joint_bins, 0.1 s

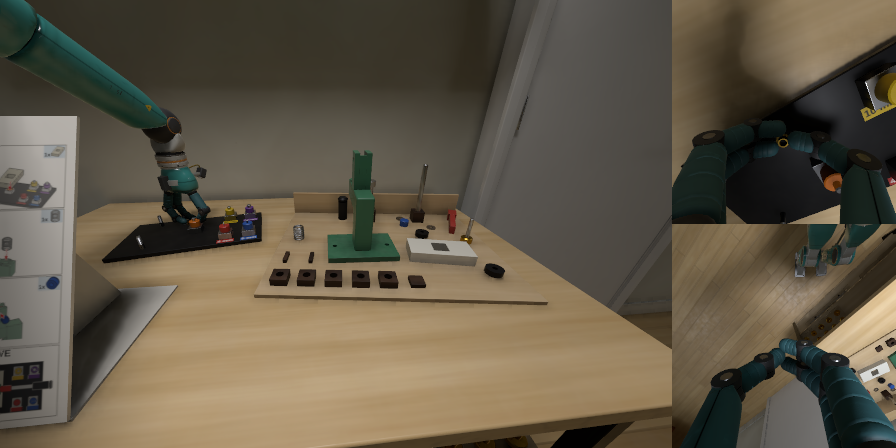R joints 98 91 -54 126 118 -102 -28, 332 -273 336, 0 1 -100, 0 100 1, 0, tips 0 -7 145, 12 3 146, -12 3 146. L joints 66 90 -97 61 -57 55 -96, 377 672 11, 1 0 -100, 34 -94 0, 5, tips 0 12 129, 12 -7 129, -12 -13 131. Torso joints 466. Base. Head 37 26. Camera 181 55 267, 72 54 -44, 60 -80 0

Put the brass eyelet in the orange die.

128 128 128 128 128 128 128 0 128 128 128 128 128 128 128 128 128 129 129 128 129 127 129 129 0 128 128 128 128 128 128 128 128 128 128 128 128 128 128 128
